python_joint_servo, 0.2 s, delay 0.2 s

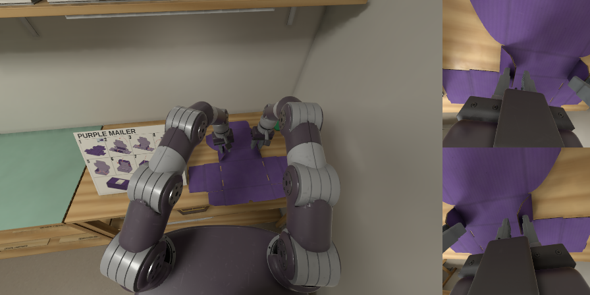R joints 2 51 11 71 11 47 -17, 564 -180 70, 1 14 -99, 13 -98 -13, 28. L joints -21 55 8 70 9 45 22, 543 -20 67, 1 -13 -99, 13 -98 13, 28. Torso joints 708. Base. Head 0 52. Camera 19 -1 757, 61 0 -79, 0 -100 0
right.servo_j([0.041, 0.891, 0.196, 1.246, 0.187, 0.814, -0.299])
right.gripper.move(0.028)
left.servo_j([-0.361, 0.952, 0.138, 1.215, 0.161, 0.784, 0.376])
left.gripper.move(0.028)
torso.move(0.708)
base.move(0.000, 0.000, 0.000)
head.move(0.001, 0.908)

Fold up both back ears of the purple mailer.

right.servo_j([0.090, 0.945, 0.224, 1.216, 0.465, 0.838, -0.539])
left.servo_j([-0.315, 0.958, 0.203, 1.231, 0.504, 0.668, 0.053])
